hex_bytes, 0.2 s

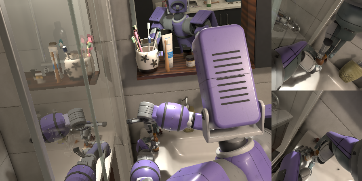R -22 842 1288, 11 99 5, 5 -5 100, 28, tips 15 26 124, 21 68 125, 4 69 125, -12 69 122. L -18 884 1290, 60 33 73, 76 6 -65, 25, tips 15 -25 124, 21 -65 125, 5 -65 126, -13 -61 121. Camera 938, -5 42 90, 99 12 0

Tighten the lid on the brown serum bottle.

7FD80180585D8DA6E5B428008008008008008008008008008008008007FF7FF7FE801800800E4E800800800800800800800800800800800800
